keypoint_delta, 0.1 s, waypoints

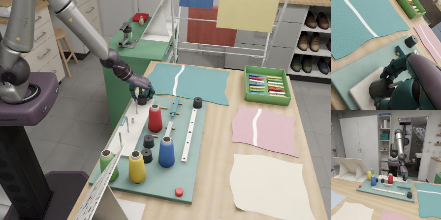R -98 699 963, 1 100 -3, 98 0 22, 35, tips 15 23 124, 24 72 126, 6 72 125, -10 43 56, -22 42 51. Base. Camera 1637, 1 62 78, 100 -1 0

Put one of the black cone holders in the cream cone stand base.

R500500500483500497516500504t500491500i500508499m500508500r500498502l501499501 B500500500
